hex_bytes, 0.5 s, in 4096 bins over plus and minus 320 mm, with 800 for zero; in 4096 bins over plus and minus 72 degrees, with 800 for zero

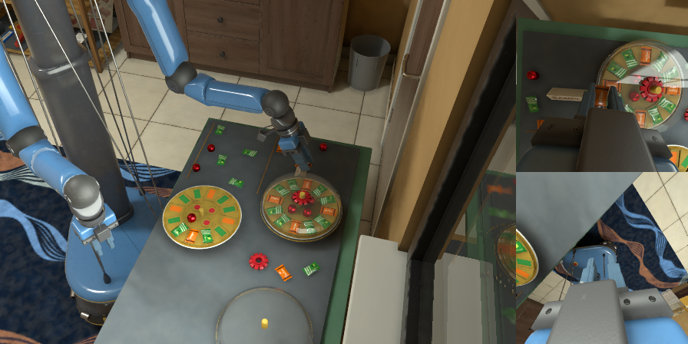R -394 1090 723, 0 100 0, -75 0 -66, 23. L 150 1091 1021, 44 88 -17, -37 0 -93, 26. Base. Camera 1211, 0 74 67, 100 0 0

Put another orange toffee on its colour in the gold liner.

800800800800800800C13670AE271F8247FD7ADBF4800800800
